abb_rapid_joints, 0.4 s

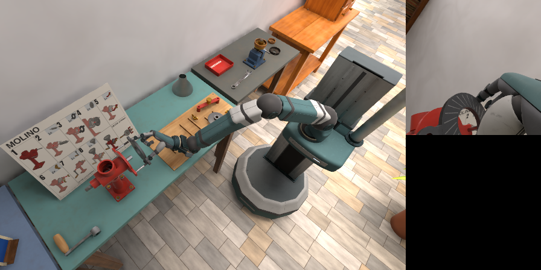R joints 34 62 72 -65 48, 762 -425 171, 99 -12 -8, -3 -70 71, 60, tips 14 -4 124, 14 97 125, 6 45 63. Torso joints 472. Base. Camera 943 3 944, -44 -34 -83, -70 71 9
MoveAbsJ [33.6,61.6,72.2,-65.2,48.3], vmax, fine, tool0;
g_MoveTo 59.8;
Set_thumb [14.4,-4.1,124.4];
Set_index [14.3,96.7,125.4];
Set_middle [6.5,44.7,62.7];
Set_torso [472.0];
Set_base [0.0,0.0,0.0];

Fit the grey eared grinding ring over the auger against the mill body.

MoveAbsJ [33.9,60.9,73.6,-65.9,48.3], vmax, fine, tool0;
g_MoveTo 44.7;
Set_thumb [15.8,14.8,126.0];
Set_index [16.1,78.9,126.8];
Set_middle [6.5,44.8,62.8];
Set_base [0.1,0.0,0.0];
